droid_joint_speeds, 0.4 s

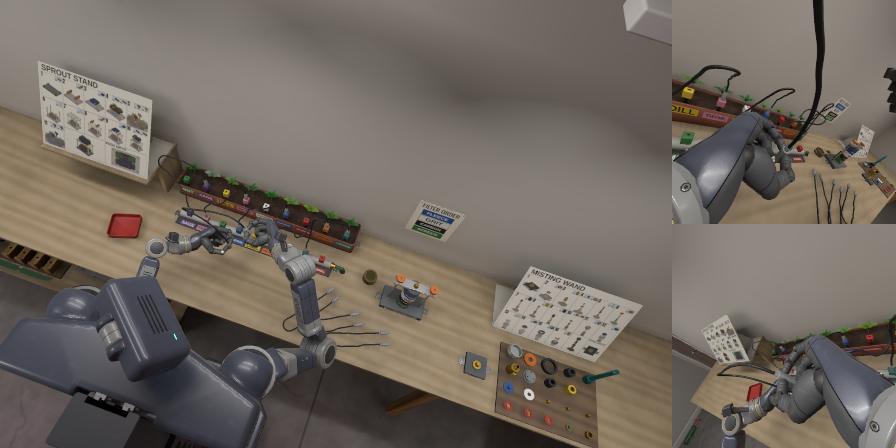R joints 36 51 -39 113 71 -76 74, 467 -28 398, -11 93 -35, 99 6 -15, 2, tips 18 34 106, 19 57 108, 7 45 62, -10 43 56, -22 42 51. L joints 20 9 -15 103 68 -65 17, 487 38 215, -1 -96 -29, -100 2 -5, 1, tips 18 -34 106, 19 -57 108, 6 -44 65, -10 -41 57, -22 -41 52. Torso joints 568. Base. Camera -70 -319 1471, 53 3 -85, 30 -94 15

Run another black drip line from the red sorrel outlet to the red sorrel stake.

[-0.16, -0.48, 0.05, -0.74, 0.59, 0.53, -1.12, 1.00, 0.006, 0.026, -0.018, 0.007, -0.020, -0.020, 0.000, 0.000, 0.000, 0.000, 0.000, 0.000, 0.000, 0.000, 0.000, 0.02, 0.54, 0.04, 0.20, -0.11, -0.51, 0.83, 1.00, 0.000, 0.000, 0.000, 0.000, 0.000, 0.000, 0.000, -0.003, -0.002, 0.000, -0.002, -0.003, -0.001, -0.002, -0.002, -0.002, 0.000, 0.000, 0.000]
